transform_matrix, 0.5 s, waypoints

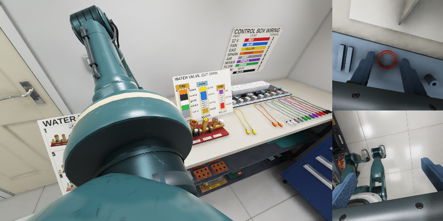R 308 -280 368, 0 0 -100, 0 -100 0, 110. L 88 578 36, 1 -15 -99, -100 0 -1, 45. Base. Head 71 38. Camera 57 82 533, 26 74 -62, 95 -33 0
right matrix: 1.000 0.000 0.000 0.308 0.000 -1.000 0.001 -0.280 0.000 -0.001 -1.000 0.368; gripper: 0.110
left matrix: -0.006 -1.000 0.006 0.088 -0.988 0.005 -0.153 0.578 0.153 -0.007 -0.988 0.036; gripper: 0.045
base: 0.000 0.000 0.000
head: 1.238 0.667

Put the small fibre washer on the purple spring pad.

right matrix: 1.000 0.000 0.000 0.309 0.000 -1.000 0.001 -0.280 0.000 -0.001 -1.000 0.368
left matrix: -0.005 -1.000 0.006 0.088 -0.988 0.004 -0.152 0.577 0.152 -0.007 -0.988 0.025
